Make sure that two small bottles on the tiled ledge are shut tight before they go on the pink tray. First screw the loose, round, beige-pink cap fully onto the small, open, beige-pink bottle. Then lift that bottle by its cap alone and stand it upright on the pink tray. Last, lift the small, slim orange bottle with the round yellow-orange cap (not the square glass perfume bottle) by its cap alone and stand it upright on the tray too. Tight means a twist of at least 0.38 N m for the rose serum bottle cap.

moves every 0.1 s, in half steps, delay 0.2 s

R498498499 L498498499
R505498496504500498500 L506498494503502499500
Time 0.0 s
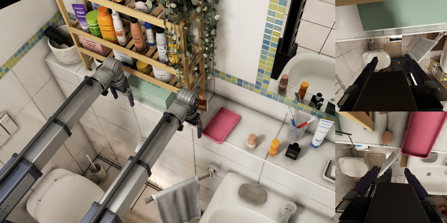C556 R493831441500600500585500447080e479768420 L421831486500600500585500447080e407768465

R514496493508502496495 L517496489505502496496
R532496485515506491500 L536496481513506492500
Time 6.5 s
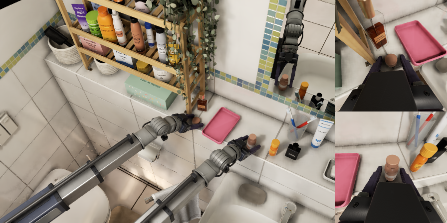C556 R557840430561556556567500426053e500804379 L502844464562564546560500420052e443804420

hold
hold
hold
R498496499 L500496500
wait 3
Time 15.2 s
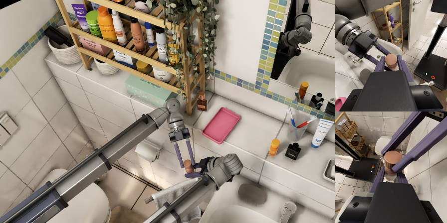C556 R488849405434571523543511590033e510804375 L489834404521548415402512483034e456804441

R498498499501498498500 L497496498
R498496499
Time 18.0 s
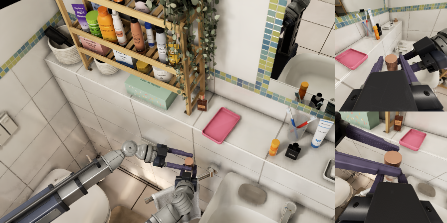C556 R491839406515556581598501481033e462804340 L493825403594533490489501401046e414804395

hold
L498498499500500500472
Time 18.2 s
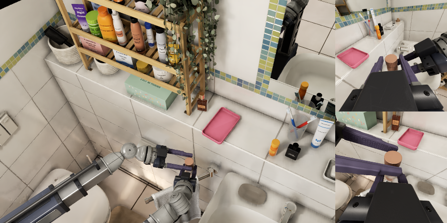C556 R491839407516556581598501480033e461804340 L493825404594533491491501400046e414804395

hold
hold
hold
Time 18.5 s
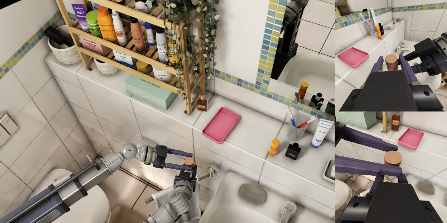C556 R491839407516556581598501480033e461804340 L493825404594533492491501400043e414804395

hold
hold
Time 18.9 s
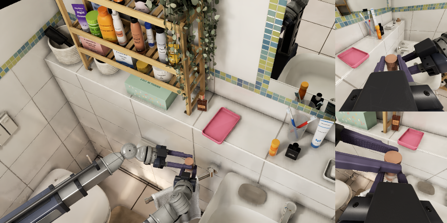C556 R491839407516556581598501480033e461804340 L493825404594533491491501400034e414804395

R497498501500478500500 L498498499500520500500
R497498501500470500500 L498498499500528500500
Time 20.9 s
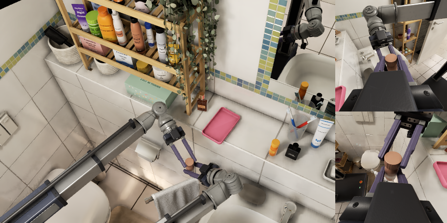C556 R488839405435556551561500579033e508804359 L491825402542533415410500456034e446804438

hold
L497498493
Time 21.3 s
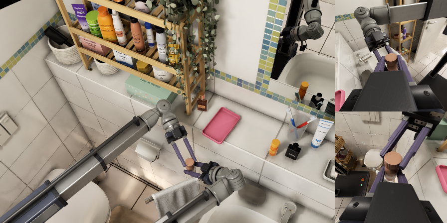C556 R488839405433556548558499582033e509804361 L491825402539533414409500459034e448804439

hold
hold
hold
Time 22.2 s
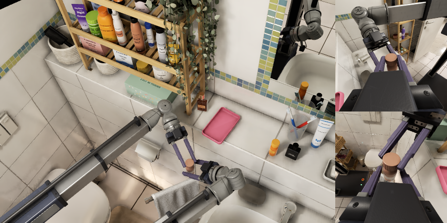C556 R489839405432556548558499582054e510804361 L491825401537534413408500461034e449804439

R551496469500522500500 L500486514494488498500
R557492475501528503500 L501476527491480496500
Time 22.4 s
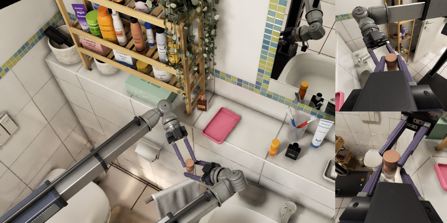C556 R492839403434556551561499579054e511804358 L492825402538533414408500460034e449804439

R554490487502534504500 L504468538488472492500
R553486499505538503500 L504462548485466490500
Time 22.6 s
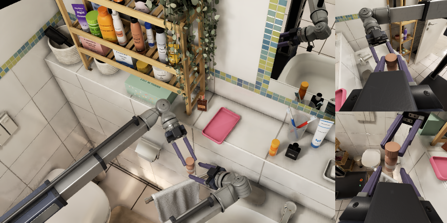C556 R498839400439555557568500574054e514804353 L492823404543531415411500455034e446804440

R549486506505540503500 L505458551485464490500
R548486507505540503500 L505456554484464487500
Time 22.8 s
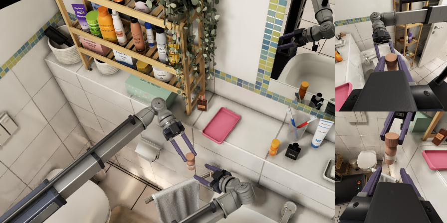C556 R503838400446554565576500564054e515804348 L493820409553525419417500445034e441804442

R548486507505540503500 L505458554487464487500
R551484507506540502500 L504462555489462488500
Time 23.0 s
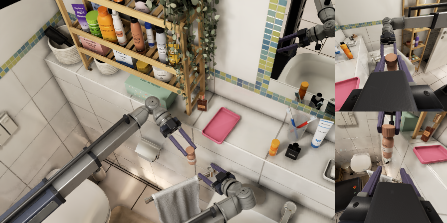C556 R508837401454552572584500554054e514804345 L493816414564519425424500435034e436804443

R549484506506540502500 L504468555492462490500
R549484506506540502500 L505478558494460494500
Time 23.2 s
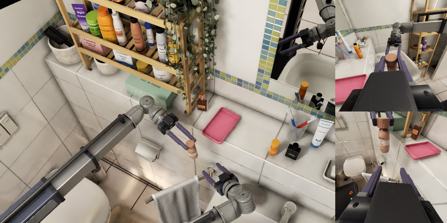C556 R513835402464550579591500542054e513804342 L494813419573514433432500426034e431804443

R548484507506540502500 L505486561498458496500
R549484509507540500500 L505494561498458499500
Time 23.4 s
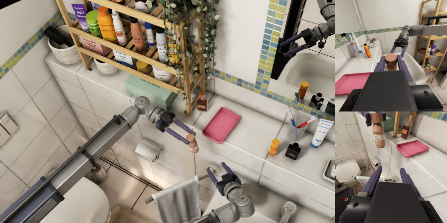C556 R518834402474548584596500529054e511804339 L495811425582510443443500418034e426804442

R551484507507540500500 L504496560500458500500
R549486506507540500500 L504496560500460500500
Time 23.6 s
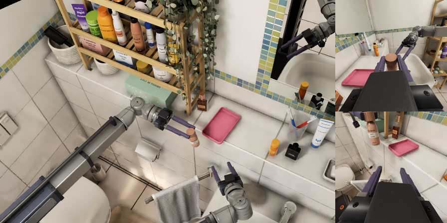C556 R523833403486546588599500516054e509804338 L495810431589510455455500411034e423804441

R549486506507540500500 L505496561500458500500
R549486506506540499500 L511498560500458500500
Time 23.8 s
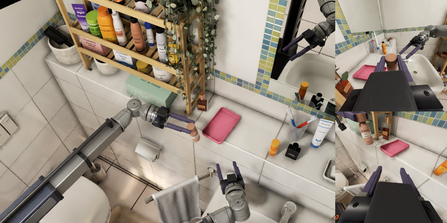C556 R528832404498544590600500502054e507804337 L496810437594509468468500405034e420804439

R549484506506540499500 L522500558500458500500
R550484504507540497500 L545502551501460503500
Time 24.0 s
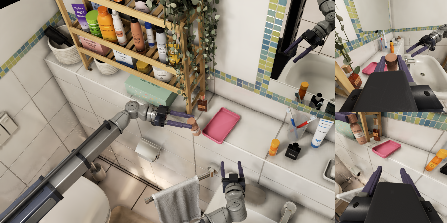C556 R535830405513542590599500486054e505804337 L498810445598510485485500401034e419804436

R550484504507540497500 L570504546501462503500
R550484504507540497500 L590506542499462504500
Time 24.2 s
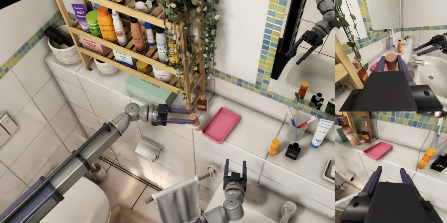C556 R538829405522540589597500476054e502804338 L501810449599510495495500400034e421804434

R550484504507540497500 L599508539499462504500
R550484504507540497500 L598512536498464506500
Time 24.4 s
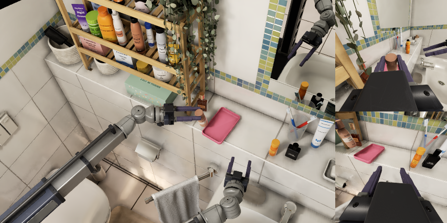C556 R545828406537538585592500460054e500804340 L512812454599512511511500401034e429804431

R550484504507540497500 L593516533499468509500
R550484504505540496500 L576526526497478512500
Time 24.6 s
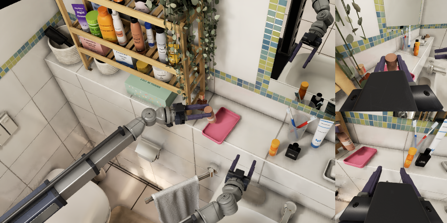C556 R549827406546536581587500451054e498804343 L520813457597514520520500402034e439804428

R551486507503540495500 L556532520496486517500
R552488515502540497500 L534532513495494516500
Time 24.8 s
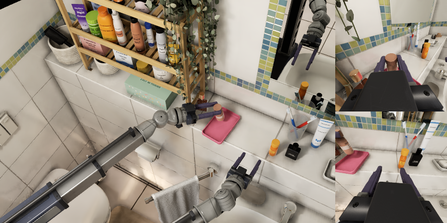C556 R554826406556535575580500440054e497804346 L528815459594517528528500404034e449804427

R551488524504538498500 L519524508497498512500
R544490524503528499500 L506512502
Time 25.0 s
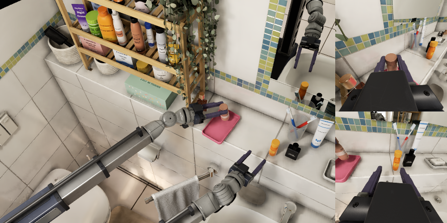C556 R559825408566533567571500430054e496804352 L532818461593523530531500405034e454804427

R530494520501520498500
R516496508
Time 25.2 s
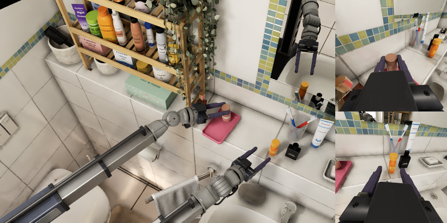C556 R564824410573532560563500423054e498804358 L533820461592526530531500405034e455804428

L498496499500500500500
hold
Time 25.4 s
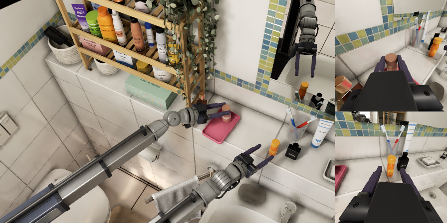C556 R566824412576532557560500420054e498804361 L533820461592526530531500405034e455804428

hold
hold
hold
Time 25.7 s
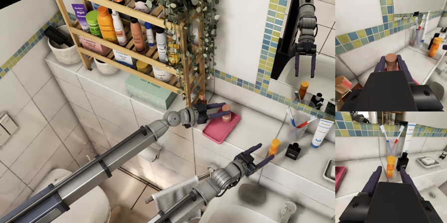C556 R566824412576532557560500420054e498804361 L533820461592526530531500405034e456804428

L496496499
R496496499
hold
R496496499
hold
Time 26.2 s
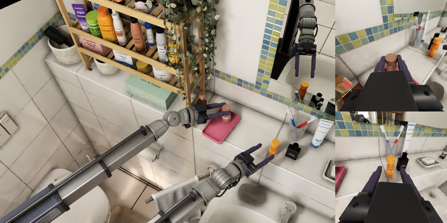C556 R566824412576532557560500420054e498804361 L533820461592526530531500405034e455804428

hold
L498502499499500502500
L500508500497500505500
L503514502497500508500
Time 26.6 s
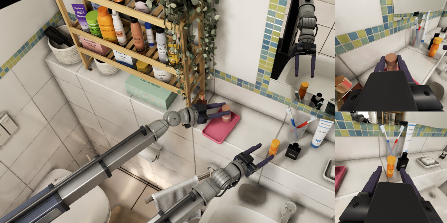C556 R566824412576532557560500420054e498804361 L533821461592526530531500405034e455804428

L503514502497500508500
L502510501498500506500
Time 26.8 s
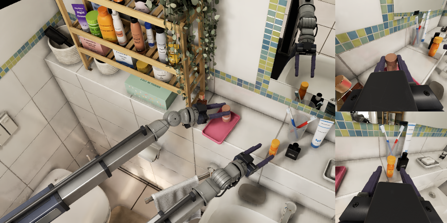C556 R566824412576532557560500420054e498804361 L534822461591528530531500405034e456804428

L500504500
L498500499
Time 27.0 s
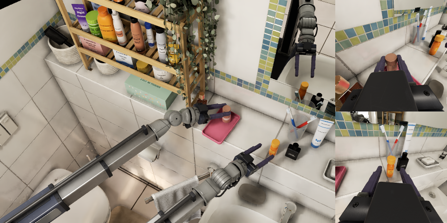C556 R566824412576532557560500420054e498804361 L534824462590531529531500405034e457804429

hold
L496498499500500500500
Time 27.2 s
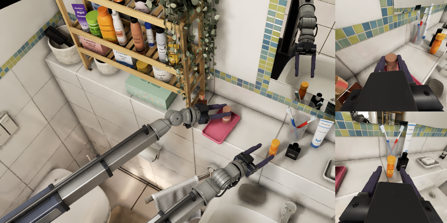C556 R566824412576532557560500420054e498804361 L534824462590532529531500405034e458804429

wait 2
L497498501500500500518
hold
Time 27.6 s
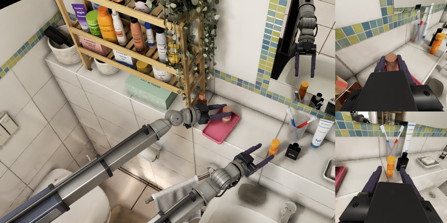C556 R566824412576532557560500420054e498804361 L534824462590532529531500405034e457804429

hold
hold
hold
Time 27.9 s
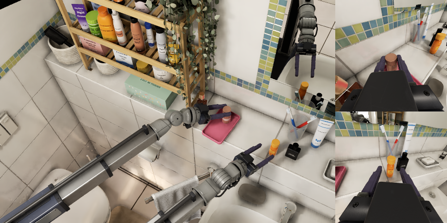C556 R566824411576532557560500420054e498804361 L534824462590532529531500405039e457804429

hold
L492496497
